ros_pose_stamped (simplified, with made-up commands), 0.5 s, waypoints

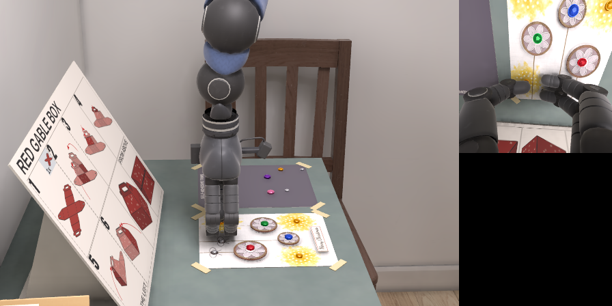R 645 -548 809, -1 0 -100, 65 76 -1, 16, tips 0 -20 159, 15 19 160, -15 18 160. Base. Camera 1353 211 1426, -63 -66 -42, -73 69 1
pose: {position: {x: 0.6451, y: -0.5477, z: 0.8091}, orientation: {x: -0.347, y: -0.938, z: 0.002, w: 0.003}}
gripper: {position: 0.0164}
thumb: {thumb_x: 0.0000, thumb_y: -0.0205, thumb_z: 0.1588}
index: {index_x: 0.0152, index_y: 0.0187, index_z: 0.1598}
middle: {middle_x: -0.0152, middle_y: 0.0183, middle_z: 0.1602}
base: {forward: 0.0000, left: 0.0000, turn_left: 0.000}

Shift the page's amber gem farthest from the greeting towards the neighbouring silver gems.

pose: {position: {x: 0.6152, y: -0.5060, z: 0.8704}, orientation: {x: -0.306, y: -0.952, z: 0.001, w: 0.002}}
gripper: {position: 0.0558}
thumb: {thumb_x: 0.0000, thumb_y: -0.0411, thumb_z: 0.1677}
index: {index_x: 0.0152, index_y: 0.0428, index_z: 0.1728}
middle: {middle_x: -0.0152, middle_y: 0.0430, middle_z: 0.1733}
